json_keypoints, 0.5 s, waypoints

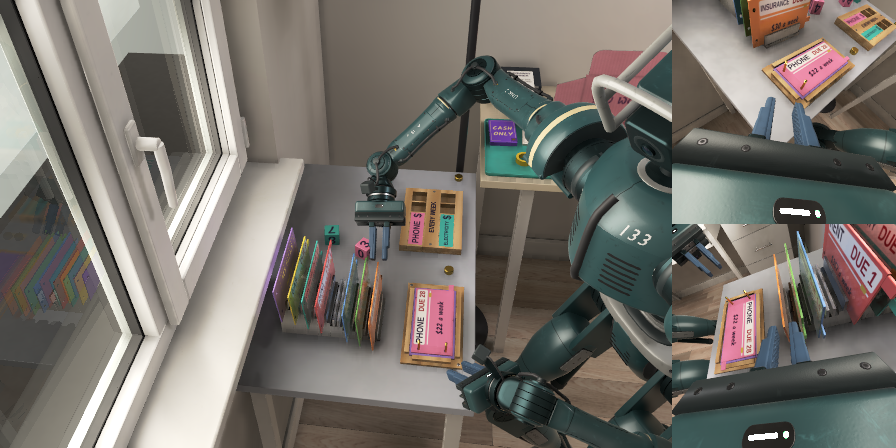R 393 -352 92, 32 79 -52, 90 -42 -9, 15. L 341 -23 70, 21 -80 -57, -97 -26 0, 25. Base. Camera 730 650 1161, -17 -72 -68, -96 28 -5
{"right": {"points": [354.8, -447.4, 154.6, 377.0, -345.1, 93.4, 408.8, -359.9, 90.3]}, "left": {"points": [315.0, 72.8, 138.1, 319.0, -28.6, 70.2, 362.5, -16.8, 70.1]}, "base": [0.0, 0.0, 0.000]}

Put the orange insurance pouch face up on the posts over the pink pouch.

{"right": {"points": [366.0, -423.4, 138.8, 388.1, -321.2, 77.4, 419.8, -336.0, 74.2]}, "left": {"points": [314.8, 73.2, 138.6, 318.8, -28.2, 70.7, 362.3, -16.4, 70.6]}, "base": [-0.1, -0.1, 0.000]}
